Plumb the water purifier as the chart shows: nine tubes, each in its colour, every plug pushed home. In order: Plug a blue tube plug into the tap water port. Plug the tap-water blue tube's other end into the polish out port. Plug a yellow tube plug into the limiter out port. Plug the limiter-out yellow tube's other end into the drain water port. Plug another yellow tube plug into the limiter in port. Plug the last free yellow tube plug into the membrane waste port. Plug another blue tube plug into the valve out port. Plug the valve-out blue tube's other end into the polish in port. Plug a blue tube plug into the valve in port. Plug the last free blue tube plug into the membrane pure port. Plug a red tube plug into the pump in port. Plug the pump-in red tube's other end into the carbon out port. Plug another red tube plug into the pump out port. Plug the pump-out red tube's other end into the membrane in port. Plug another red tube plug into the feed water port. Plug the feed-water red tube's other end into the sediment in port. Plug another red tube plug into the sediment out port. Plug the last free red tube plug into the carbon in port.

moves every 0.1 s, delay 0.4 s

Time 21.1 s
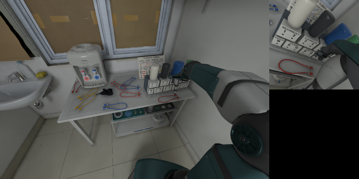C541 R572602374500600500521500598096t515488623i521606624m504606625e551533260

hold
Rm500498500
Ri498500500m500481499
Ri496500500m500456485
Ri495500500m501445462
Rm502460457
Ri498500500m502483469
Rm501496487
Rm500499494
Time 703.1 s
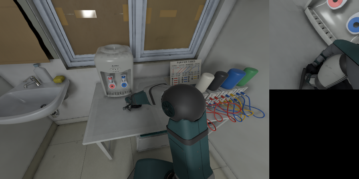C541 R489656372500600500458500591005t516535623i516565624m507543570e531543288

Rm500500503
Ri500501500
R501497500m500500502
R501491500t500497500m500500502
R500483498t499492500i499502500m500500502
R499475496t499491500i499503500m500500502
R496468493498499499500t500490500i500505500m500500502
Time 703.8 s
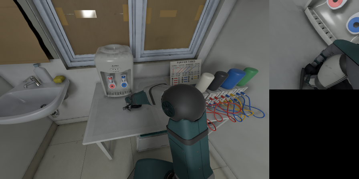C541 R489656372500600500458500591009t515532624i516568625m507543570e531543288

R492465488496497498500i500504500
R487463482495496497500t501492500i500507500
R483461477494494497500
R481461474493494496500t500492500i500507500
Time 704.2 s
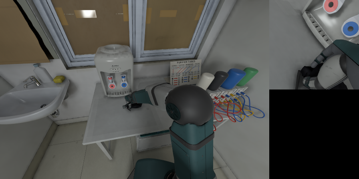C542 R489651371500600500458500591015t515527624i515570625m507543572e533541284

R478462472492493496500t500495500
R476464470492492496500t500493500i500507500
R475466470493492495500
R475468469493492495500t500493500i500507500
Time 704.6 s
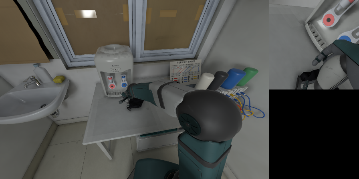C541 R484633364504600494452507588029t515516624i515578625m507543574e536537275

R474470469493492495500
R474473471493492495500t500494500i500505500
R478479476494493495500
R485486483496495497500t500498500
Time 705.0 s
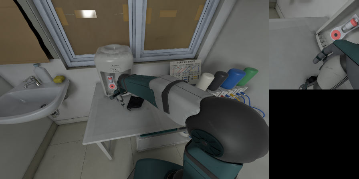C541 R475618351511598485444519580040t515509624i515585625m507543574e537535268

R492493491
hold
hold
hold
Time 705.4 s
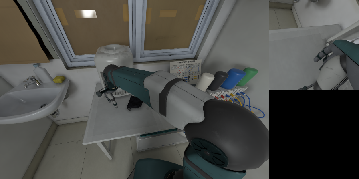C541 R466606340520595478437530571050t515502624i515591625m507543574e534535267

hold
hold
hold
hold
